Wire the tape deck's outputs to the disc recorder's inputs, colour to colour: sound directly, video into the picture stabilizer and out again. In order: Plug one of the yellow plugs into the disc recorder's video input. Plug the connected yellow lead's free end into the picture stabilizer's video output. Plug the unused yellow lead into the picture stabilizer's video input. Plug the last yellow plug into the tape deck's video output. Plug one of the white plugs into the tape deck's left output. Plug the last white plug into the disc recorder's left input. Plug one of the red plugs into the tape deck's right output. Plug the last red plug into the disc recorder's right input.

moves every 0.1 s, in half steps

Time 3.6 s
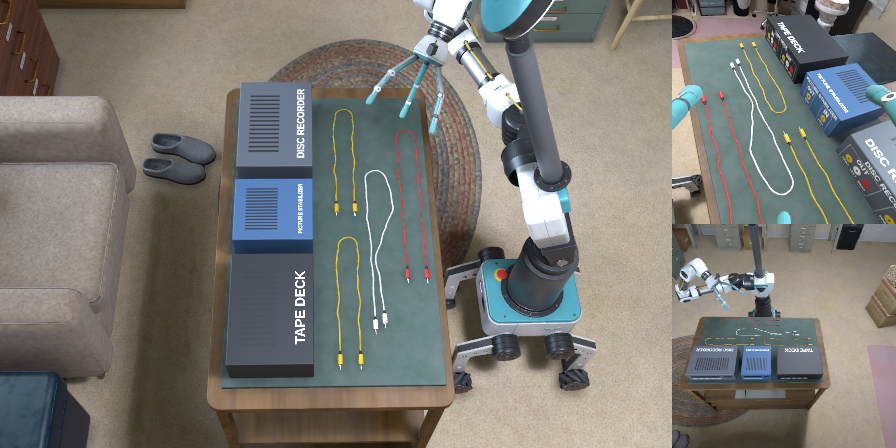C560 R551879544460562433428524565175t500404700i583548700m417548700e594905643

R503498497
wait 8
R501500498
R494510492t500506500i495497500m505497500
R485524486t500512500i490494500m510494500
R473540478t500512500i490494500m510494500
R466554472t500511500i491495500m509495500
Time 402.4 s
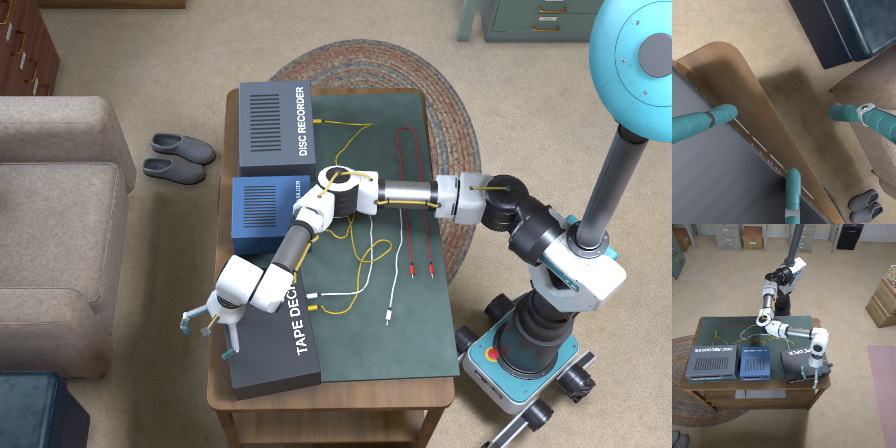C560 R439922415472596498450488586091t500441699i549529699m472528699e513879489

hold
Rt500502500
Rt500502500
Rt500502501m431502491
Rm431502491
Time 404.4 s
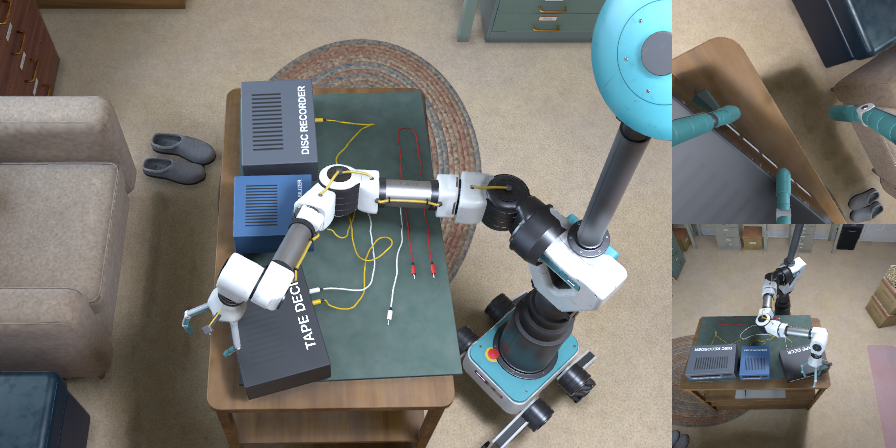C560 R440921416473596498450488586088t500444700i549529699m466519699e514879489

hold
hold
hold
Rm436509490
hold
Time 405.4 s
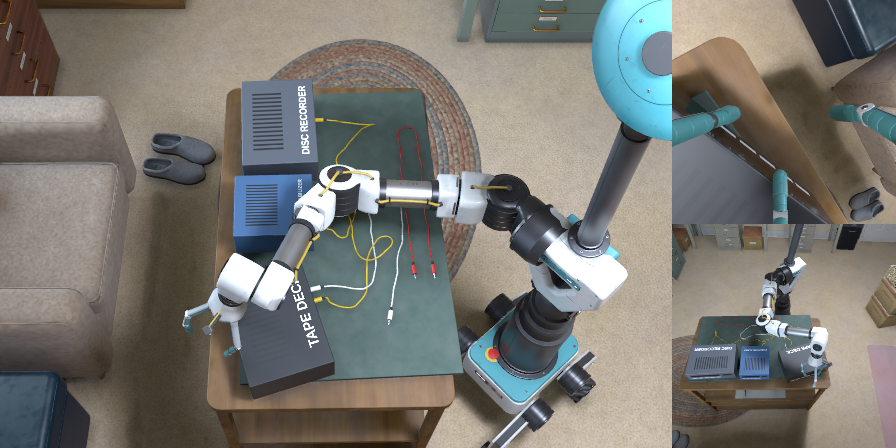C560 R440921416473596498450488586090t500444700i549529699m463516699e513879489

Rm440514491
Rm441515491
hold
Rm442516492
Rm443516492
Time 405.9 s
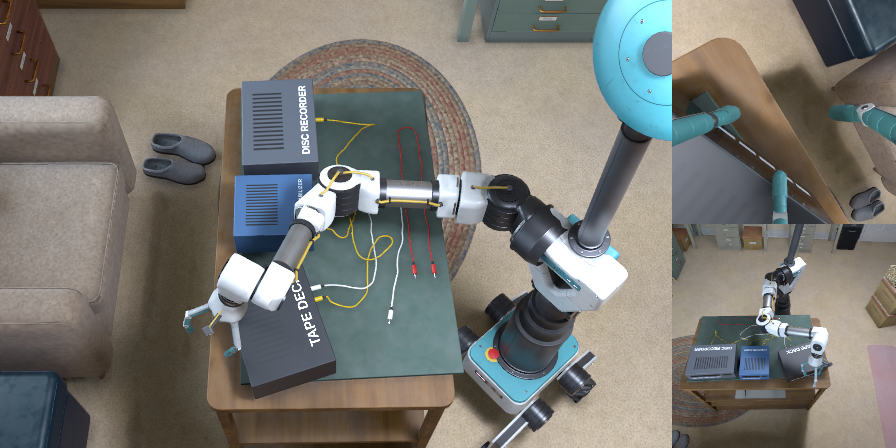C560 R441921416473596498450488586091t500444700i549529699m462517699e513879488

Rm444517492
Rm444518492
Rm445519492
hold
Rm446520492
Rm447520492
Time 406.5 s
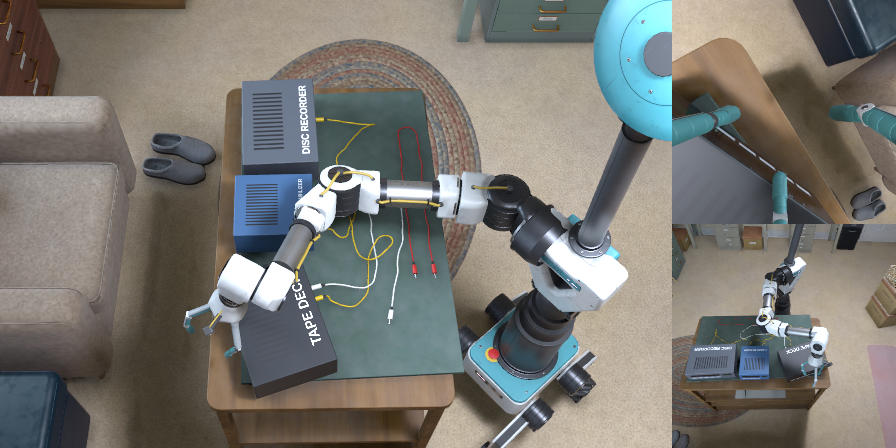C560 R441921416474596498451488586091t500444700i549529699m461517699e513879488

Rm447521492
R503504511m448522492
R495504505
R485504500m450523493
R480504497
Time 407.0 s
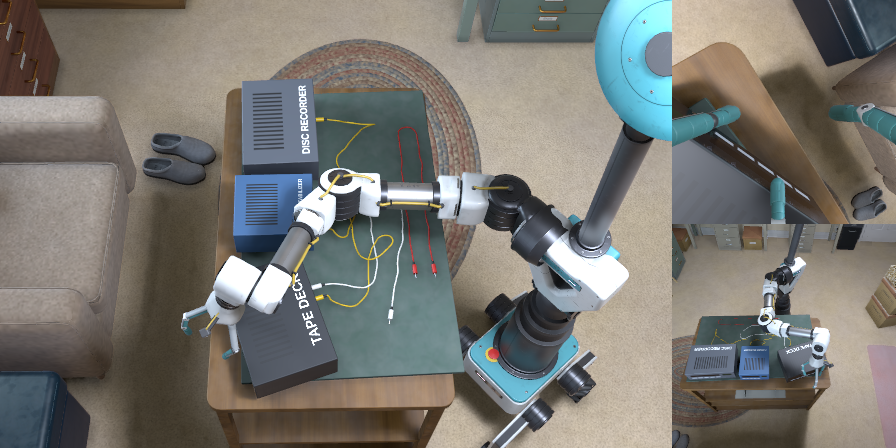C560 R439921414474597499451488586098t500444700i549529699m451521699e513878486

R480502497
R483494495m464517492
R490474497m471513493
R496448505m478510494
R516418511m485507496e503462490
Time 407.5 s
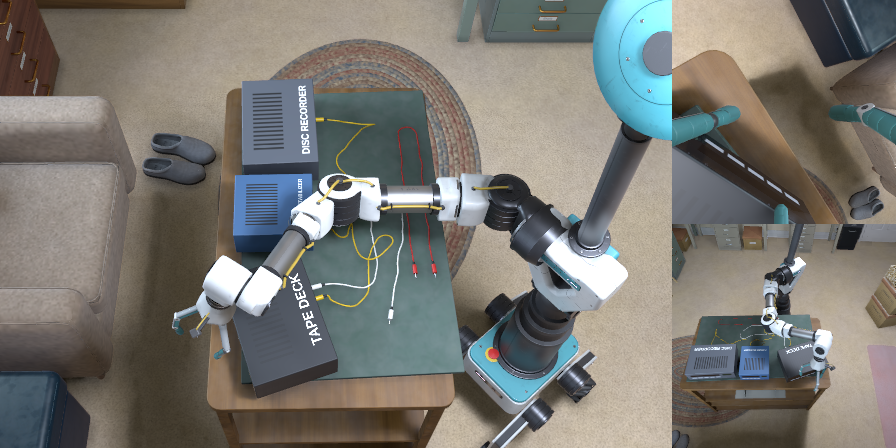C560 R435917415475597499451488586121t500444700i549529699m422540695e513877481

R538398512m495501499
R561404511m523491505
R580420511m530488505e502472532
R582442510m525490504e504476540
R570460509m512495501e505470541
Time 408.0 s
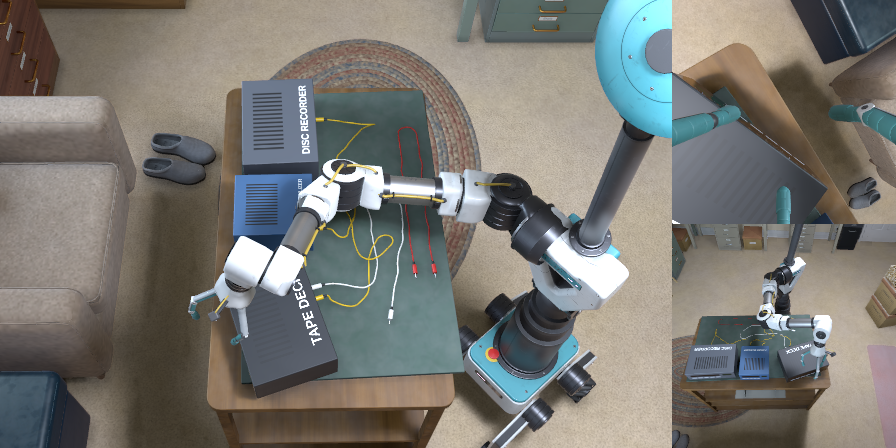C560 R448901416474597499452488587102t500444700i549529699m448529699e514870486

R548476505e505474528
hold
hold
hold
hold
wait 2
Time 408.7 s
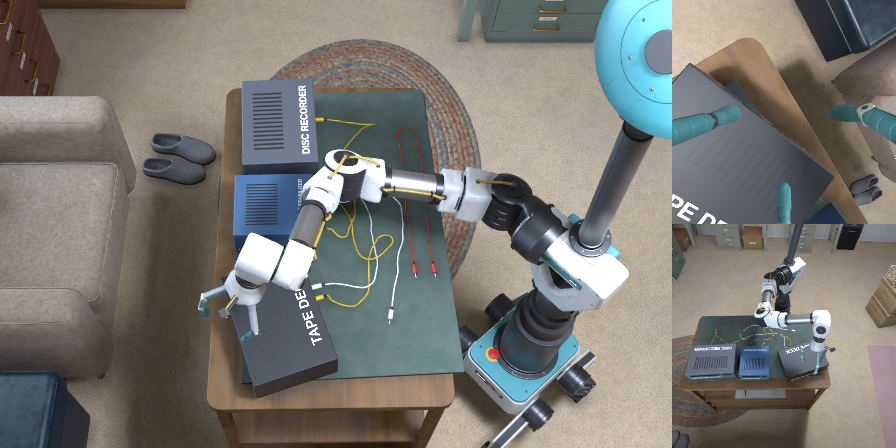C560 R452899417475597499452488587101t500444700i549529699m451528699e515866490

R502500499e501500498
Re502496499
Re504492499
Re506488500
Re508486502
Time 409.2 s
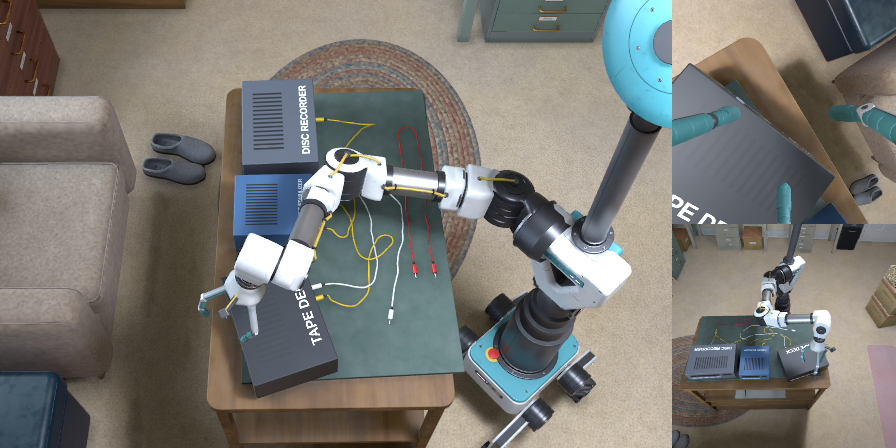C560 R452900417475597499452488587101t500444700i549529699m451528699e515865490

Re508482502
Re508480502
Re510478503
R504500499e512474503
Re512472503
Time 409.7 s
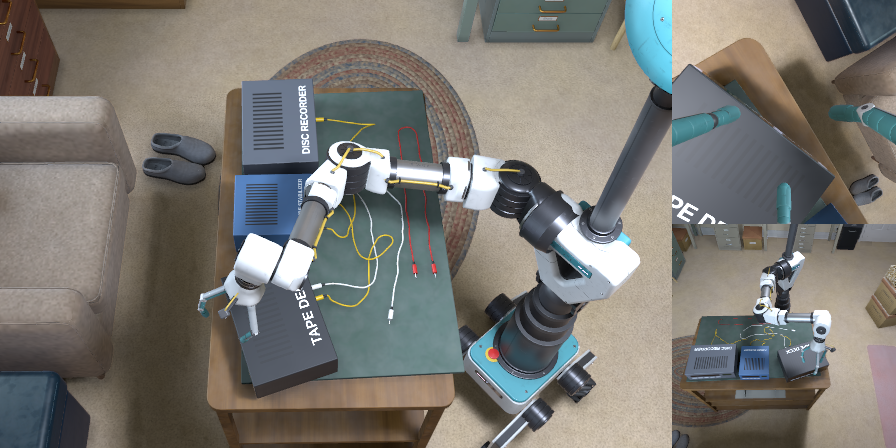C560 R452900417475597500452488587101t500444700i549529699m451528699e517860491

Re512470503
Re512468503
Re512466503
Re512466503
Re510468501
